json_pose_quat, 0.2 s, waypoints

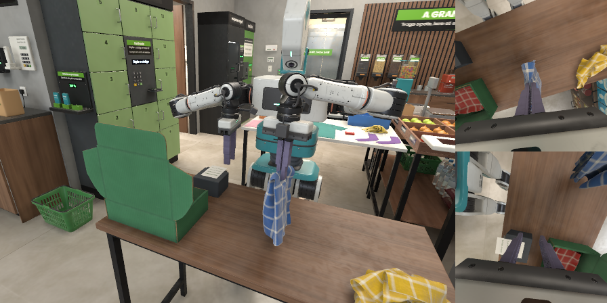R 378 -149 183, 0 0 -100, 100 9 0, 45. L 523 84 232, 6 0 -100, 17 99 1, 3. Base. Camera 1186 205 558, -85 -38 -36, -42 91 2
{"right": {"position": [0.378, -0.149, 0.183], "rotation": [0.000, -0.674, -0.738, -0.002], "gripper": 0.045}, "left": {"position": [0.523, 0.084, 0.232], "rotation": [0.030, 0.084, 0.996, 0.004], "gripper": 0.003}, "base": [0.000, 0.000, 0.000]}

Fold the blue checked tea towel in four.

{"right": {"position": [0.378, -0.149, 0.182]}, "left": {"position": [0.530, 0.083, 0.236], "rotation": [0.035, 0.149, 0.988, 0.010]}}
